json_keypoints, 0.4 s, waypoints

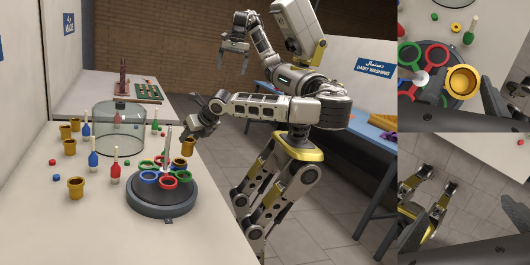R 326 -99 425, 0 0 -100, 76 -65 0, 110. L 517 222 213, 28 -50 -82, -87 -49 0, 50. Base. Camera 645 1006 571, -18 -90 -39, -98 13 16
{"right": {"points": [326.3, -99.1, 544.7, 277.0, -57.0, 424.6, 376.0, -141.2, 424.7]}, "left": {"points": [483.1, 282.1, 310.9, 485.8, 204.7, 212.8, 547.3, 238.8, 212.7]}, "base": [0.0, 0.0, 0.000]}

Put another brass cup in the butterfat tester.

{"right": {"points": [326.4, -99.2, 544.6, 277.0, -57.2, 424.5, 376.0, -141.3, 424.7]}, "left": {"points": [546.5, 394.3, 287.1, 556.2, 320.0, 188.7, 607.7, 351.2, 188.6]}}
